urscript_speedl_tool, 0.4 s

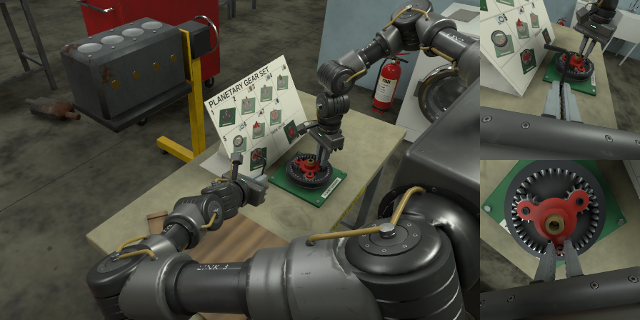R 268 753 905, 0 100 0, -43 0 90, 14. L 62 678 736, 49 38 79, 85 0 -53, 5. Base. Camera 821, 1 64 77, 100 -1 0

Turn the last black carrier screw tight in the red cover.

speedl(in_tool([0.001, 0.000, -0.001, 0.00, 0.00, -2.03]), a=5) # right
rq_move(221) # right
speedl(in_tool([0.000, 0.000, 0.000, 0.00, 0.00, 0.00]), a=5) # left
rq_move(255) # left
set_base([0.000, 0.000, 0.000])
